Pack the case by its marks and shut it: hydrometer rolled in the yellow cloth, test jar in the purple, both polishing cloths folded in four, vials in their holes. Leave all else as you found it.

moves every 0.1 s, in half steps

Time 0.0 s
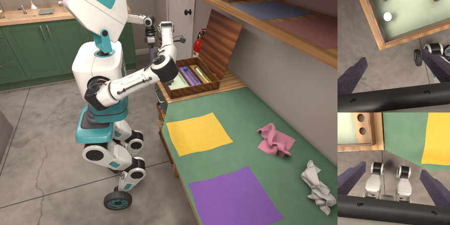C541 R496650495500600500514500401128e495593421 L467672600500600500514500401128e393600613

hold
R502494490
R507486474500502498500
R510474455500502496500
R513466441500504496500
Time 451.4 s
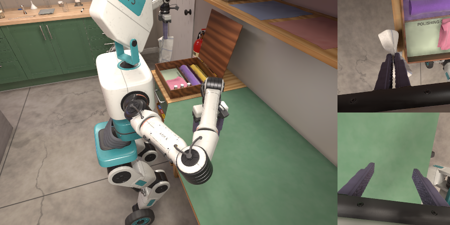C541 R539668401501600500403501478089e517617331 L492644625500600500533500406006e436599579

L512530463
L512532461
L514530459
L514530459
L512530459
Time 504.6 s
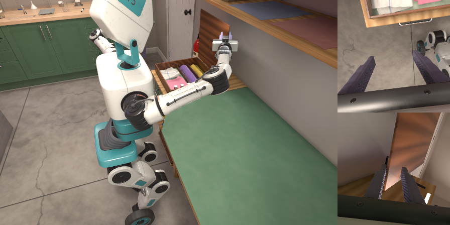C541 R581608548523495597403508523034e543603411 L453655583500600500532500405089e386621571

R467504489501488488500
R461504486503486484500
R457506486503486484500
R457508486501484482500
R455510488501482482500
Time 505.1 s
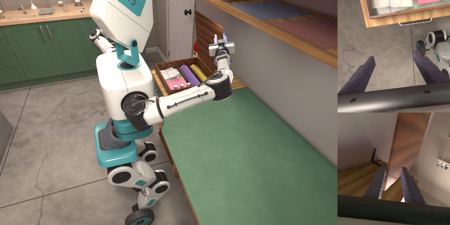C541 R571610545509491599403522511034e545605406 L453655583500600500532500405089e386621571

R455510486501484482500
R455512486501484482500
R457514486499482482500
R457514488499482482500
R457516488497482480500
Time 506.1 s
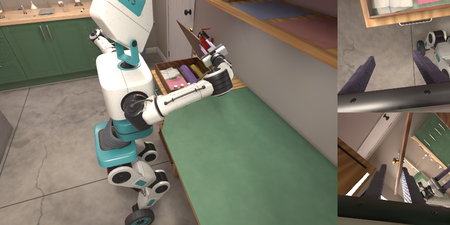C541 R548619537474497596419555480034e542598404 L453655583500600500532500405089e386621571

R461526490495484480500
R459528490493484480500
R459530490493484480500
R462530492493486480500
R464532492493486480500
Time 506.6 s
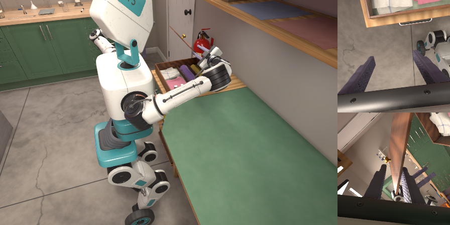C541 R537627535461509591435567465035e540594406 L453655583500600500532500405089e386621571

R464534492493488478500
R466536492493488478500
R466538492493488480500
R468538491491488480500
R470538491491488478500
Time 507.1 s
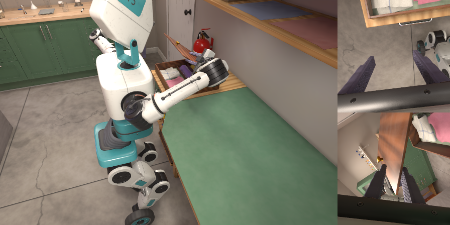C541 R527637532453524585454576454035e538591409 L453655583500600500532500405089e386621571

R470540491491488478500
R472542493491490478500
R474542493491492478500
R476544493491492478500
R478544493491492480500
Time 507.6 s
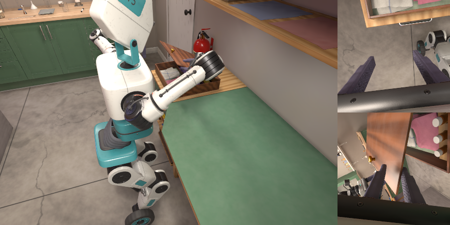C541 R520647530452539579473579445035e534586413 L453655583500600500532500405089e386621571

R478546495491492480500
R480546495491494478500
R482546495489494478500
R484548495489494478500
R486546497491496480500
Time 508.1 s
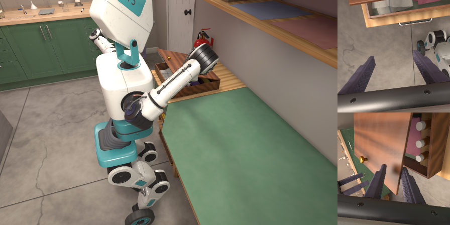C541 R515660528457555571493577436035e529582419 L453655583500600500532500405089e386621571

R486544497493496480500
R488540497495498482500
R490538498495498484500
R494532498495498486500
R496528498497500488500
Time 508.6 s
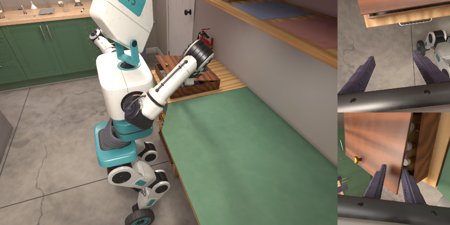C541 R512673527466567566509573432035e526581424 L453655583500600500532500405089e386621571

R496524500498500490500
R496522500498498492500
R498518500498498494500
R498514500498500496500
R498508500
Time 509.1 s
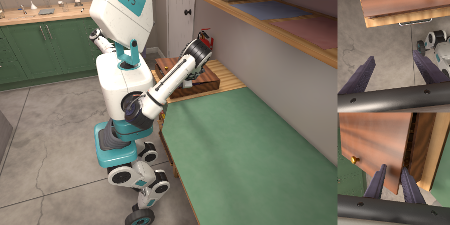C541 R511678527470570565515571431035e525582427 L453655583500600500532500405089e386621571

R500502500500500498500
hold
hold
hold
R500500500
R500502498502500498500
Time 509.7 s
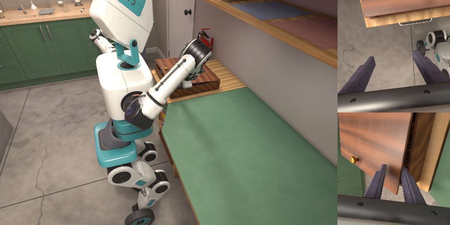C541 R511679527472571565516570431035e525582427 L453655583500600500532500405089e386621571

R500504496
R502506494502500498500
R502506492502500496500
R502506494502500496500
R500506494502500496500
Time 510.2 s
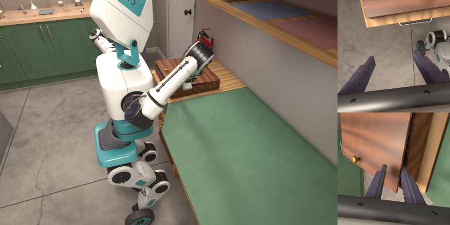C541 R511680526474570567518571432034e527583425 L453655583500600500532500405089e386621571

R502508494500500496500
R502510494500500496500
R500506496
R500506496502500498500
R500506496
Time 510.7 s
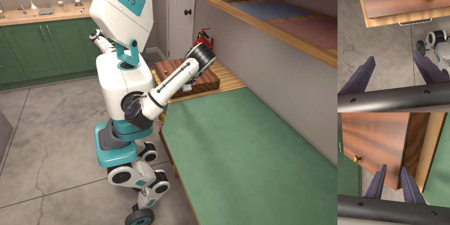C541 R512682524477570567520571433034e529584423 L453655583500600500532500405089e386621571

R500506498500500498500
R500504498500500498500
R500504498500500498500
hold
R500506498500500498500
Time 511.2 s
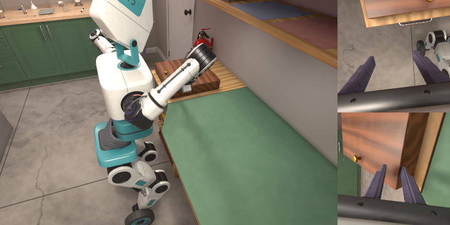C541 R512683523478571567522571433034e529584423 L453655583500600500532500405089e386621571

R500506498
R502504496502500498500
R502502496502500498500
hold
R500500500
hold
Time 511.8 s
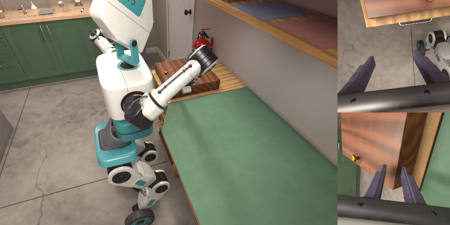C541 R512684523479570568523571433034e531585422 L453655583500600500532500405089e386621571

hold
R503490488498500500506
R507476476498502502516e481466485
R510464465496504504500e477456475
R514458459496504504529e474454467
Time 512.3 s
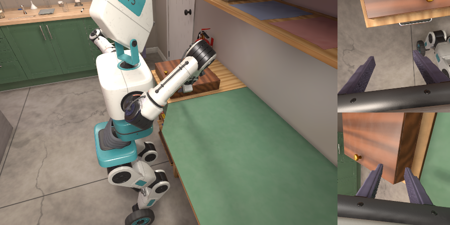C541 R514678517479571567520570432060e527579418 L453655583500600500532500405089e386621571

R518458449496504506500
R521460443494506508513
R525466441494510510500
R525472437494510510512
R527476435494510510500
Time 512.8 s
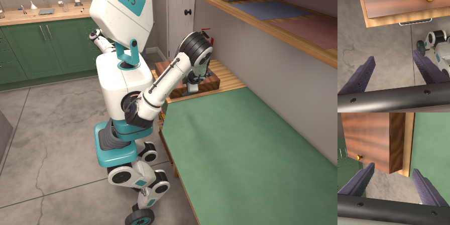C541 R520668500478572566509568428088e521568405 L453655583500600500532500405089e386621571

R529476437494510508510e489484440
R527480443494510508500e503500432
R524484451496508508504e507508436
R516488465496506506500e508508450
R511490475498504504500e504506466
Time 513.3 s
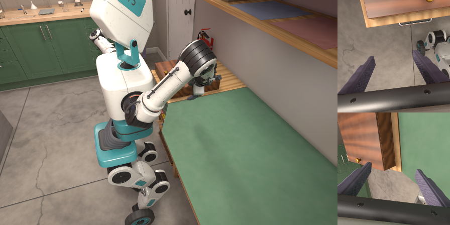C541 R526663487478573565499566425102e521568389 L453655583500600500532500405089e386622571

R505494488e501502482
Re500500496
hold
hold
hold
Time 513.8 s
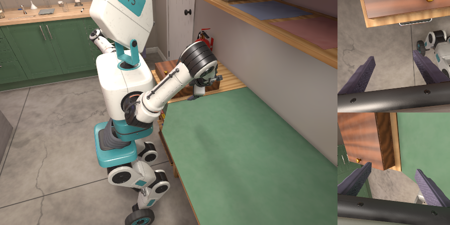C541 R527663486478573565498566425102e521568386 L453655583500600500532500405089e386621571

hold
hold
hold
hold
hold
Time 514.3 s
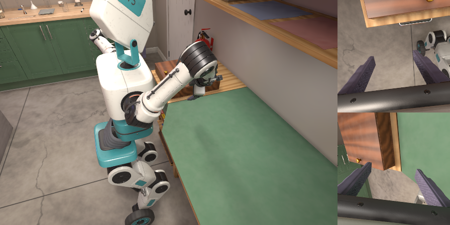C541 R527663486478573565498566425102e521568386 L453655583500600500532500405089e386621571

done
